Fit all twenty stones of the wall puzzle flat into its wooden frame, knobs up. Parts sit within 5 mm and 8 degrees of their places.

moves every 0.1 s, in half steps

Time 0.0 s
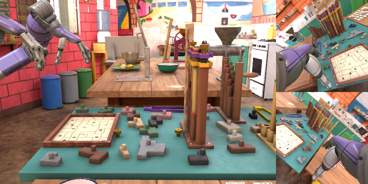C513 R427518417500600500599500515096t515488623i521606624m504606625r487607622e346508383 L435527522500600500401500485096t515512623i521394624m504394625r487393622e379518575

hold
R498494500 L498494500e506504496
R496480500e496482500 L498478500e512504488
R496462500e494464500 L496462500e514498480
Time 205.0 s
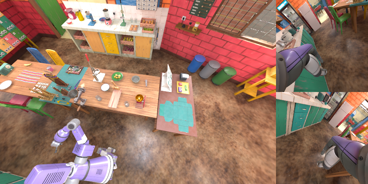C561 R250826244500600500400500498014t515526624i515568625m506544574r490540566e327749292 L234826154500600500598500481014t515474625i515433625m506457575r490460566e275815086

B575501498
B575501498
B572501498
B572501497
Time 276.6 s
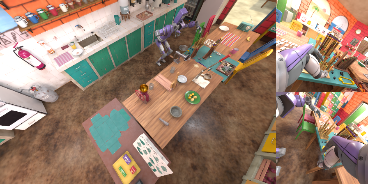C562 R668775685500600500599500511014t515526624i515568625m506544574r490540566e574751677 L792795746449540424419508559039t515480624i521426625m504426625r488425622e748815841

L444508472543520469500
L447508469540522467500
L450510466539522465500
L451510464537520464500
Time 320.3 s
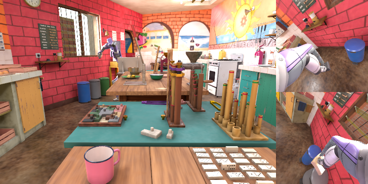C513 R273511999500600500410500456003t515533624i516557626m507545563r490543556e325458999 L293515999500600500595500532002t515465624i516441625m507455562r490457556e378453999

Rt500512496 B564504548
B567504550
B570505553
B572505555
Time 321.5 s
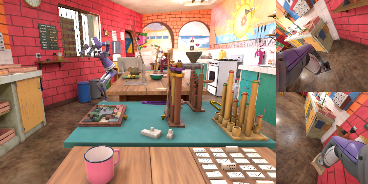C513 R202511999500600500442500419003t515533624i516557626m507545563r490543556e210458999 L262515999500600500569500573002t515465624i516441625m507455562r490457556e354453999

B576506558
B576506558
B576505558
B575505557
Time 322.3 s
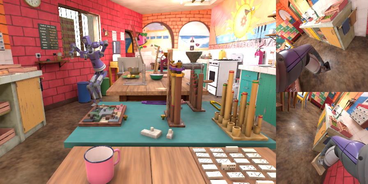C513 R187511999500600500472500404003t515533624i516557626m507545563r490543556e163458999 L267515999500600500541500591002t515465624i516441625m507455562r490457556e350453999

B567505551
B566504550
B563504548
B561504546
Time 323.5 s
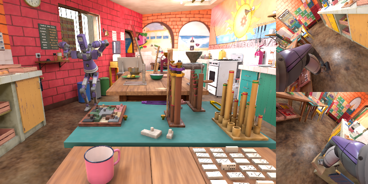C513 R205511961500600500509500400003t515533624i516557626m507545563r490543556e149458999 L296515946500600500505500600002t515465624i516441625m507455562r490457556e359453999

B529501522
B525501519
B522501516
B518500513
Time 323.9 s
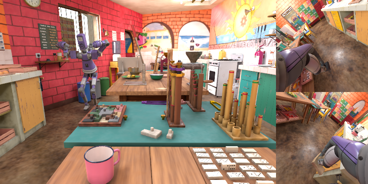C513 R210511948500600500514500401003t515533624i516557626m507545563r490543556e150458999 L302515938500600500500500600002t515465624i516441625m507455562r490457556e362453999

B514500511
B509500507
Rt503513496 B504500504
hold
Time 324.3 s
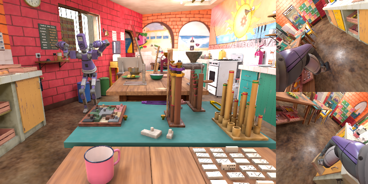C513 R213511941500600500517500401003t515533624i516557626m507545563r490543556e151458999 L306515934500600500497500600002t515465624i516441625m507455562r490457556e363453999

hold
hold
hold
hold
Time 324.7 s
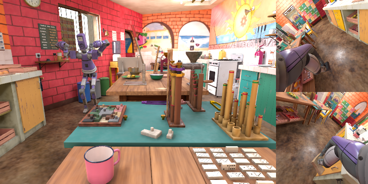C513 R213511941500600500517500401003t515533624i516557626m507545563r490543556e151458999 L306515934500600500497500600002t515465624i516441625m507455562r490457556e363453999

B502500500
B505500500
B510500500
B514501500
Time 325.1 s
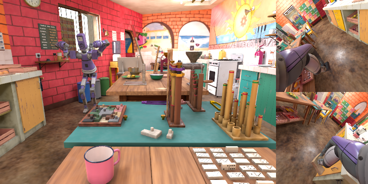C513 R213511940500600500517500401003t515533624i516557626m507545563r490543556e151458999 L306515932500600500497500600002t515465624i516441625m507455562r490457556e363453999

B518501499
B522501499
B526501499
B529501500
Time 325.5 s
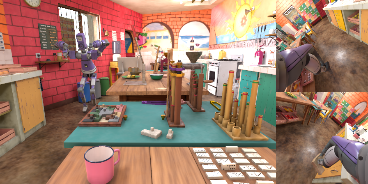C513 R214511932500600500517500401003t515533624i516557626m507545563r490543556e151458999 L306515925500600500497500600002t515465624i516441625m507455562r490457556e364453995

B533502499
B537502499
B541502499
B544502499
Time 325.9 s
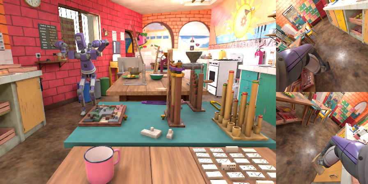C513 R215511916500600500516500401003t515533624i516557626m507545563r490543556e153458988 L307515908500600500497500600002t515465624i516441625m507455562r490457556e365453980

B547502499
B550502499
B553502499
B556502498
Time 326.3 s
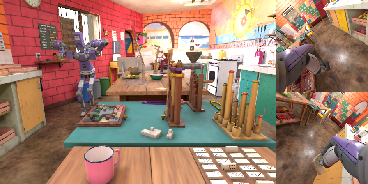C513 R216511898500600500516500401003t515533624i516557626m507545563r490543556e154458968 L308515890500600500498500600002t515465624i516441625m507455562r490457556e366453958

B559502498
B562503498
B563503499
B566503498
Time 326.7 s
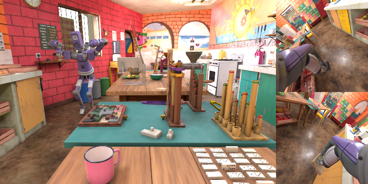C513 R217511869500600500516500401003t515533624i516557626m507545563r490543556e155458942 L309515860500600500498500600002t515465624i516441625m507455562r490457556e367453932

B567503498
B570503498
B573503499
B574503498
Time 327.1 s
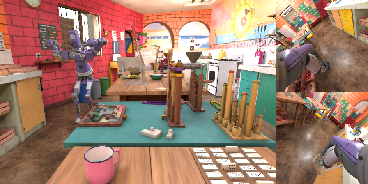C513 R218511840500600500515500401003t515533624i516557626m507545563r490543556e157458914 L311515831500600500499500600002t515465624i516441625m507455562r490457556e369453902

B576503498
B575503498
B576503498
B578503498
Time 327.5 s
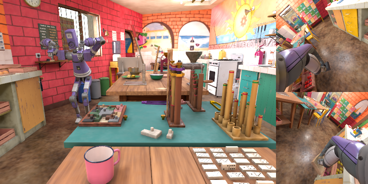C513 R219511808500600500514500401003t515533624i516557626m507545563r490543556e158458882 L311515798500600500499500600002t515465624i516441625m507455562r490457556e370453869

B578503498
B577504498
B577504498
B576503498
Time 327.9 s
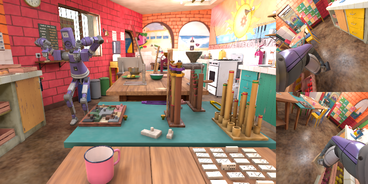C513 R220511775500600500514500401003t515533624i516557626m507545563r490543556e160458849 L313515765500600500500500600002t515465624i516441625m507455562r490457556e372453835

B577503498
B578503498
B577503498
B575503498
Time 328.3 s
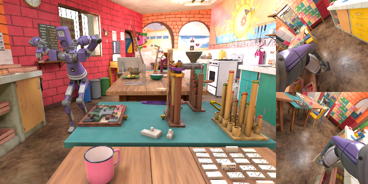C513 R221511742500600500513500401003t515533624i516557626m507545563r490543556e161458817 L313515731500600500500500600002t515465624i516441625m507455562r490457556e373453802

B574503498
B573503498
B571503498
B568503498
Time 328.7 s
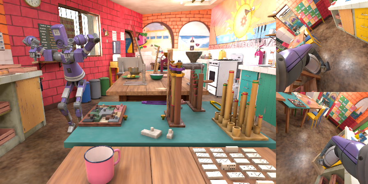C513 R221512711500600500513500401003t515533624i516557626m507545563r490543556e162458787 L313515700500600500501500600002t515465624i516441625m507455562r490457556e373453770

B567503499
B564503499
B564503498
B560503498
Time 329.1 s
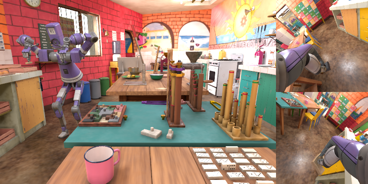C513 R222511687500600500512500401003t515533624i516557626m507545563r490543556e163458760 L314515676500600500501500600002t515465624i516441625m507455562r490457556e374453742

B556503499
B554502499
B551502499
B548502499
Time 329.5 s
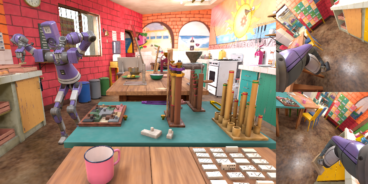C513 R222511663500600500512500401003t515533624i516557626m507545563r490543556e163458737 L314515652500600500502500600002t515465624i516441625m507455562r490457556e375453718

B545502499
B542502498
B538502499
B534501499
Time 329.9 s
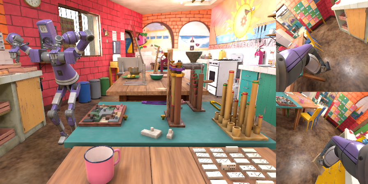C513 R222511643500600500511500401003t515533624i516557626m507545563r490543556e164458719 L314515630500600500502500600002t515465624i516441625m507455562r490457556e375453700

B530501499
B526501499
B523501500
B519501500
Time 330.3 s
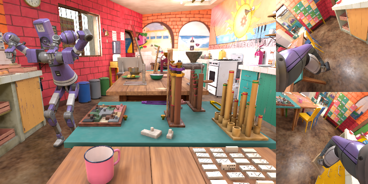C513 R222511631500600500511500401003t515533624i516557626m507545563r490543556e164458708 L314515619500600500502500600002t515465624i516441625m507455562r490457556e375453688

B515501500
B511500499
B507500499
hold
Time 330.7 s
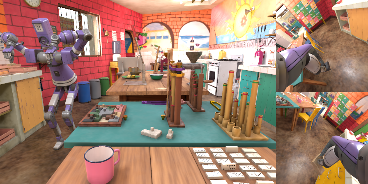C513 R222511626500600500511500401003t515533624i516557626m507545563r490543556e164458703 L314515614500600500503500600002t515465624i516441625m507455562r490457556e375453683

B503499503
B506496507
B511493513
B516490518
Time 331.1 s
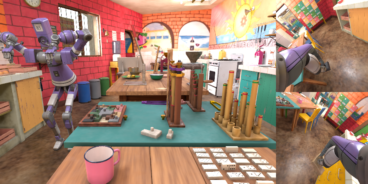C513 R222511623500600500513500401003t515533624i516557626m507545563r490543556e163458698 L315515612500600500501500600002t515465624i516441625m507455562r490457556e374453682

B521488524
B526485529
B531482534
B535480538
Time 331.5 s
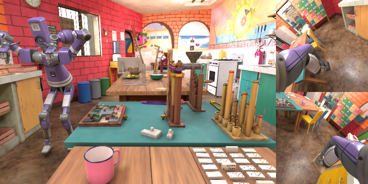C513 R225511611500600500520500402003t515533624i516557626m507545563r490543556e159458679 L317515607500600500494500600002t515465624i516441625m507455562r490457556e372453680

B539477544
B543475548
B548473553
B552472557
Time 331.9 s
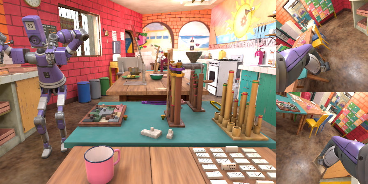C513 R231511585500600500535500406003t515533624i516557626m507545563r490543556e157458645 L324515595500600500479500598002t515465624i516441625m507455562r490457556e367453676

Rt501512496 B554470559
B557468563
B559467566
B561467568
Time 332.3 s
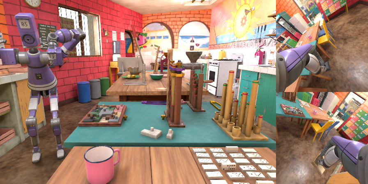C513 R243511559500600500549500413003t515533624i516557626m507545563r490543556e161458601 L333515584500600500464500593002t515465624i516441625m507455562r490457556e362453670

B564466570
B565465571
B565465571
B566464573
